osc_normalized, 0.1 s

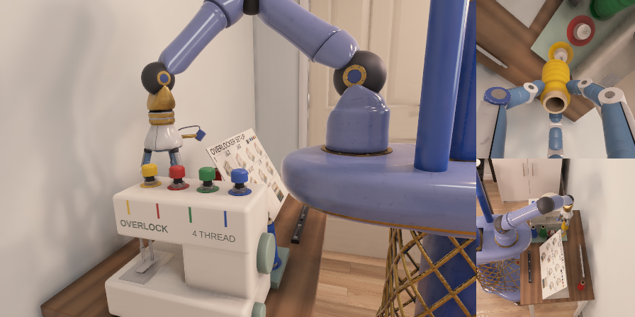R 493 153 196, 1 -1 -100, -16 99 -1, 32, tips 0 -24 146, 21 12 146, -21 12 146. Base. Camera 95 744 414, 33 -92 -23, -94 -33 -4

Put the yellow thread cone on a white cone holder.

[-0.017, -0.001, -0.005, 0.000, 0.000, 0.000, 0.76, 0.000, 0.000, 0.000, 0.000, 0.000, 0.000, 0.000, 0.000, 0.000, 0.000, 0.000, 0.000]
